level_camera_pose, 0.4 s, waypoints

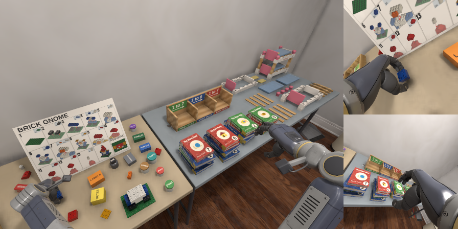R 315 447 371, -6 90 44, -13 -44 89, 59, tips 15 10 124, 24 83 125, 7 84 125, -10 40 66, -21 39 60. L -502 740 320, 0 100 0, 65 0 -76, 45, tips 15 -16 124, 24 -76 126, 6 -77 125, -10 -40 66, -21 -39 60. Base. Camera 760, 0 65 76, 100 0 0
R579612343494590544487456589059t500500500i500500500m500500500r500500500l500500500 L374685330500600500565500424045t500500500i500500500m500500500r500500500l500500500 B500500500

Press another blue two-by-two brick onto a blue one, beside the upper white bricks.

R579612343494590544487456589058t500499500m500501500r500501500 L374685330500600500565500424030t500493500i500508500m500509500
